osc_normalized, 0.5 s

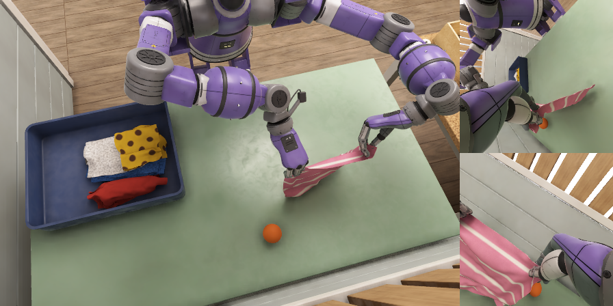R 548 67 239, 21 11 -97, 97 11 22, 0, tips 19 46 124, 16 55 126, 5 41 122, -13 47 122. L 545 287 239, 56 -34 -75, 65 74 16, 0, tips 16 -47 125, 22 -56 127, 3 -47 126, -13 -47 122. Base. Camera 766 -178 1040, -36 10 -93, 24 97 1

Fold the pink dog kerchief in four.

[-0.279, -0.006, -0.100, -0.004, 0.063, 0.048, 1.00, 0.000, 0.000, 0.000, 0.000, 0.000, 0.000, 0.000, 0.000, 0.000, 0.000, 0.000, 0.000, -0.277, -0.011, -0.102, -0.026, 0.074, 0.042, 1.00, 0.000, 0.000, 0.000, 0.000, 0.000, 0.000, 0.000, 0.000, 0.000, 0.000, 0.000, 0.000, 0.000, 0.000, 0.000]
